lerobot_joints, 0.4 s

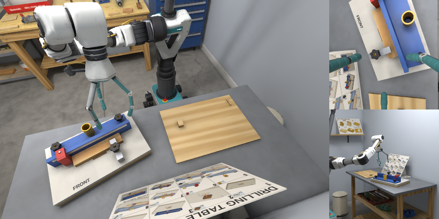R joints 129 68 -79 88 -95 112 58, 597 -435 209, 26 -12 -96, -72 63 -28, 109, tips 0 -61 199, 53 30 199, -53 30 200. Torso joints 164. Base. Camera 963 -365 654, -57 20 -79, 36 93 -2
{"j1.pos": 129.0, "j2.pos": 67.8, "j3.pos": -79.1, "j4.pos": 88.1, "j5.pos": -94.6, "j6.pos": 111.6, "j7.pos": 58.3, "grip.pos": 62, "thumb_x.pos": 0.0, "thumb_y.pos": -61.3, "thumb_z.pos": 199.4, "index_x.pos": 52.7, "index_y.pos": 30.5, "index_z.pos": 199.5, "middle_x.pos": -52.8, "middle_y.pos": 30.3, "middle_z.pos": 199.5, "t1.pos": 164.4, "forward.pos": 0.0, "left.pos": 0.0, "turn_left.pos": 0.0}

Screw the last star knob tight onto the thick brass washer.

{"done": true}
